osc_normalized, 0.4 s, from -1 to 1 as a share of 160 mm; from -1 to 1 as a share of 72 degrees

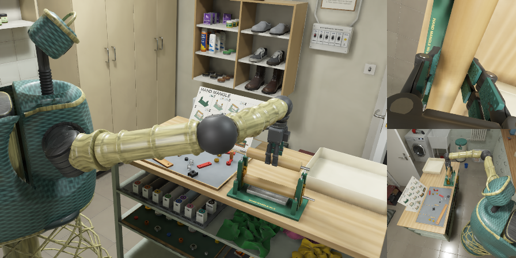R 842 -386 203, 0 -1 -100, 86 50 -1, 43. Base. Camera -106 -1324 908, 46 78 -41, 87 -49 4

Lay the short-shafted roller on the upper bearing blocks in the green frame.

[-0.005, 0.003, -0.078, 0.000, 0.000, 0.000, 0.40, 0.000, 0.000, 0.000]
